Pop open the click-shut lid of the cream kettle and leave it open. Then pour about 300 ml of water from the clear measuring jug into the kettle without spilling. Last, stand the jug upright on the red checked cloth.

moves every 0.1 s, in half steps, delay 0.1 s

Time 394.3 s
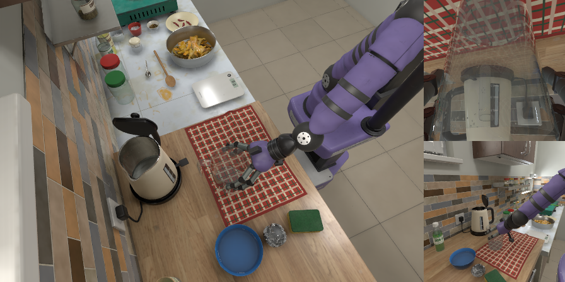C561 R513681323425565494507500400101t519440648i518557648m482562649r482436648e610584364

Ri499437488m497458501r497545502
Ri499437488m497458501r497545502
Ri499437488m497458501r497545502
Ri499437488m497458501r497545502
Ri499437488m497458501r497545502
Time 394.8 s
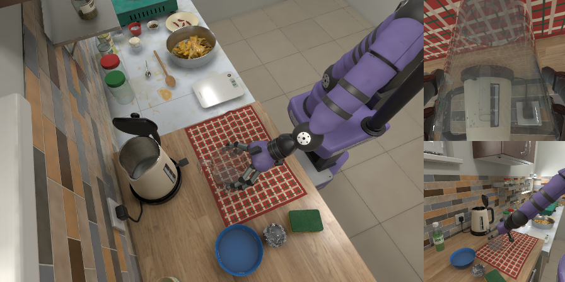C561 R513681323425565494507500400101t519440648i518557648m482562649r482436648e610584364

R500498500i499437488m497458501r497545502
Ri499437488m497458501r497545502
Ri499437488m497458501r497545502
Ri499437488m497458501r497545502
Rt501536499i499440489m498460501r498543502
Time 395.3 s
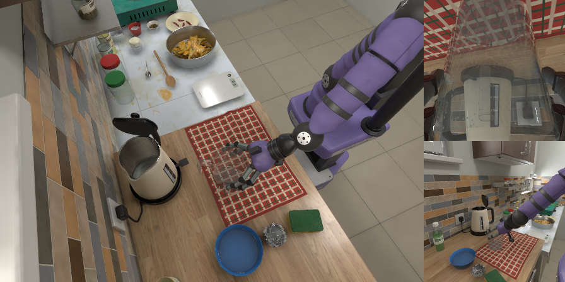C561 R513681323425565494507500400101t519440648i518557648m482562649r482436648e610584364

R500500500t501517502i499470501m499481503r499521504
Rt500499500i500500501m500500501r500500501
Ri500501500m500501501r500500501
Rt500499500i500501500m500500501r500500501
Rt500499500i500501500m500499501r500501501
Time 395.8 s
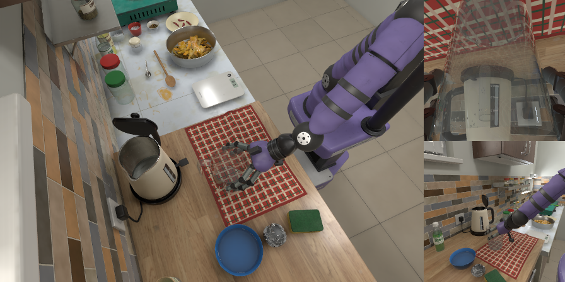C561 R513681323425565494507500400106t519438648i518560648m482567648r482432647e610584364

Rt500497500i500502500m500499501r500500501
Rt500488499i500511500m500502501r500499501
Ri500511499m500504499r500498500
Ri500509499m500504499r500498500
Ri500504499m500503499
